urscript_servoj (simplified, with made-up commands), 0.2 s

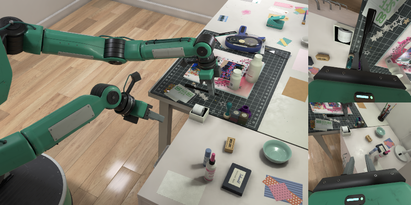R joints 91 0 -88 73 -116 49 0, 702 241 184, 50 56 -66, 86 -27 43, 34. L joints 68 38 -29 46 43 -92 -2, 783 567 91, 25 3 -97, -13 99 0, 7. Torso joints 496. Camera 1062 -438 946, -35 65 -67, 88 48 1
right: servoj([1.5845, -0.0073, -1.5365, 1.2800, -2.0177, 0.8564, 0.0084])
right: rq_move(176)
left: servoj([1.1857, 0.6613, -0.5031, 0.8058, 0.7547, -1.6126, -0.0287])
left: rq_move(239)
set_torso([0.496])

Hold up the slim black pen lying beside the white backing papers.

right: servoj([1.5328, -0.0383, -1.5197, 1.2405, -2.1239, 0.7947, 0.1708])
left: servoj([1.2085, 0.6036, -0.5145, 0.8218, 0.6887, -1.6521, 0.1902])
left: rq_move(254)
